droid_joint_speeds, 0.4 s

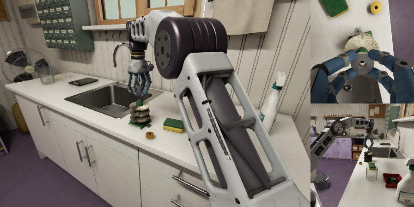R joints -6 39 51 0 90 -115, 983 73 170, 0 1 -100, -51 86 1, 19, tips 19 -17 146, 18 18 146, -18 18 146, -18 -18 146. Torso joints 311. Base. Head -14 24. Camera 331 167 407, 88 -23 -41, -25 -97 0

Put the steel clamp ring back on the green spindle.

[0.00, 0.03, -0.04, 0.00, 0.01, 0.00, 0.97, 0.000, 0.000, 0.000, 0.000, 0.000, 0.000, 0.000, 0.000, 0.000, 0.000, 0.000, 0.000, 0.000, 0.000, 0.000, 0.000, 0.00, 0.00]
